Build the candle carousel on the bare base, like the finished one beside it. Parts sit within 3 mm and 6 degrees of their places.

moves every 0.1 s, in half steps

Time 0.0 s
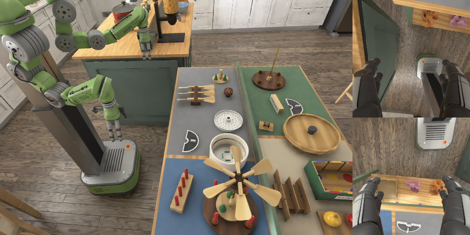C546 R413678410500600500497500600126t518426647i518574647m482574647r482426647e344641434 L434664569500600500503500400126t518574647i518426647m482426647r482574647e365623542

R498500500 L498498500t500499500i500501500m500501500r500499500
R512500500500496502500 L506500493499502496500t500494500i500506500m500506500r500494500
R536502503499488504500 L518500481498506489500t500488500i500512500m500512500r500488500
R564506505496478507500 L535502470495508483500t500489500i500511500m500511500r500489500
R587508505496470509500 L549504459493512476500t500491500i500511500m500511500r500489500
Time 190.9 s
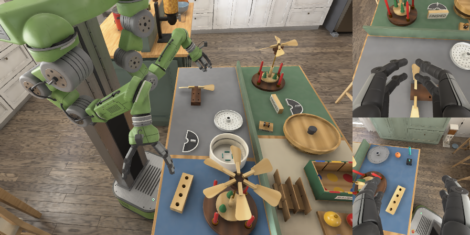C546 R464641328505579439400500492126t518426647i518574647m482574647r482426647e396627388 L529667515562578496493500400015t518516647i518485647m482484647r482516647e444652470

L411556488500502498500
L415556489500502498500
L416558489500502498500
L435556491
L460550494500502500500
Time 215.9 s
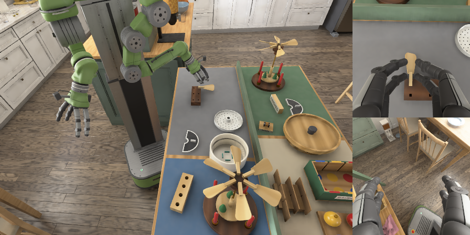C546 R380641382463579451421500561126t518426647i518574647m482574647r482426647e370627472 L527685510556583495490500400015t518515646i518485647m482484647r482515647e424643479

L498516502
L502508500
L502504500
hold
hold
hold
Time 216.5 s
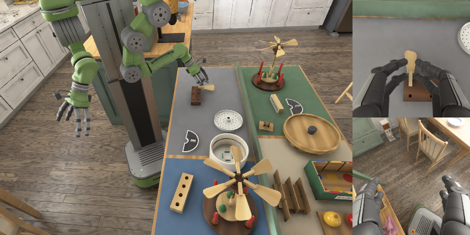C546 R380641382463579451421500561126t518426647i518574647m482574647r482426647e370627472 L527688510555583495491500400015t518515646i518485647m482484647r482515647e423643479

hold
L504502503
hold
hold
L502500500
hold
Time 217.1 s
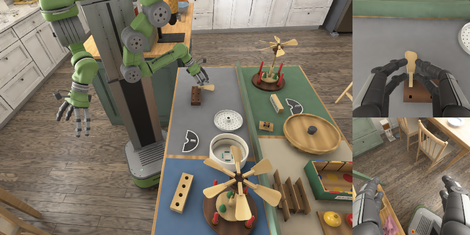C546 R381641382463579451421500561126t518426647i518574647m482574647r482426647e370627472 L527688510555583495491500400015t518515646i518485647m482484647r482515647e424643480

hold
L500518502t500503500i500497500m500498500r500503500
L500534500500500498500
L500534500m500498500
L500526502
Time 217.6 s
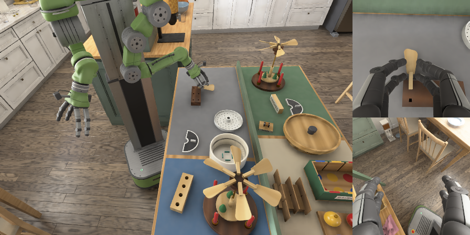C546 R381641382463579451421500561126t518426647i518574647m482574647r482426647e370627472 L527694510556583495491500400020t518518646i518482647m482482647r482518647e423644479

L500516502
L500510500
L500506500
hold
hold
Lt500498500i500503500m500503500r500497500
